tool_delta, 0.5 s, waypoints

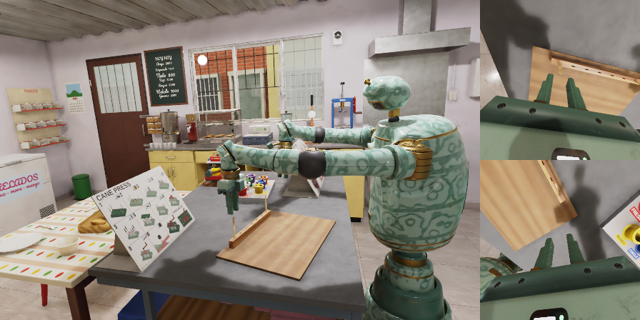R 173 366 1289, -13 98 -14, -67 2 75, 27. L -52 399 996, 0 100 1, 50 -1 86, 27. Base. Camera 1413, -1 21 98, 100 7 0

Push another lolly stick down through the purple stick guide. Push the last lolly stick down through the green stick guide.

R603514556506502464500 L501500504500500500500 B500500500
